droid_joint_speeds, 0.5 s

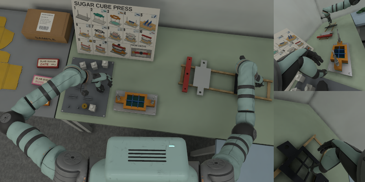R joints 37 41 -5 64 141 123 -132, 514 -539 51, 0 0 -100, -15 -99 0, 54, tips 13 6 105, 18 72 106, 4 73 105. L joints 48 70 -52 109 115 -55 6, 436 183 128, -26 -22 -94, -64 77 -1, 22, tips 13 -23 104, 20 -57 105, 5 -57 105. Torso joints 263. Base. Camera 83 21 1234, 29 1 -96, 4 -100 0

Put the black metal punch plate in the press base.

[0.00, -0.03, 0.02, -0.05, 0.01, -0.07, 0.04, 0.33, 0.000, 0.000, 0.000, 0.000, 0.000, 0.000, 0.000, 0.000, 0.000, -0.24, 0.44, 0.21, 0.16, -0.13, 0.13, -0.48, 0.69, 0.000, 0.004, 0.000, 0.000, 0.000, 0.000, 0.000, -0.002, 0.000, 0.000, 0.000, 0.000, 0.000]
